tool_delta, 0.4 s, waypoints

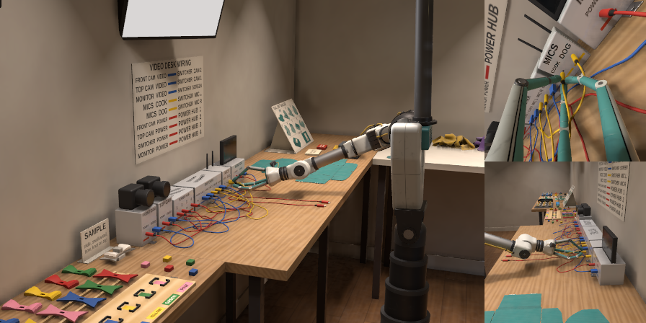R -27 675 2519, -95 26 19, 26 96 -5, 8, tips 0 -16 200, 6 2 199, -8 1 201. Base. Camera 717, 0 22 98, 100 0 0

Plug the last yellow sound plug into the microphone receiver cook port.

R502501500500498499492t500506498i495493497m504496498 B500500500
